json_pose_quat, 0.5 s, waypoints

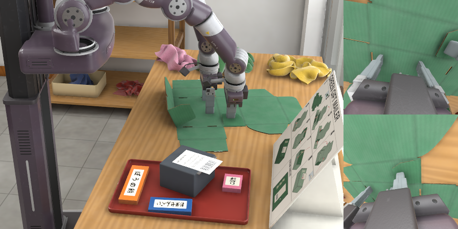R 539 -66 23, -1 28 -96, 4 -96 -28, 0. L 469 32 15, 0 0 -100, 5 -100 0, 94. Base. Camera 325 -1778 896, 1 89 -45, 100 -1 0
{"right": {"position": [0.539, -0.066, 0.023], "rotation": [0.140, -0.990, -0.020, 0.005], "gripper": 0.000}, "left": {"position": [0.469, 0.032, 0.015], "rotation": [0.000, -1.000, -0.027, -0.001], "gripper": 0.094}, "base": [0.000, 0.000, 0.000]}

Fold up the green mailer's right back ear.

{"right": {"position": [0.540, -0.082, 0.063], "rotation": [0.088, -0.996, -0.020, 0.005]}, "left": {"position": [0.468, 0.032, 0.005], "rotation": [0.001, -1.000, -0.020, -0.004]}}
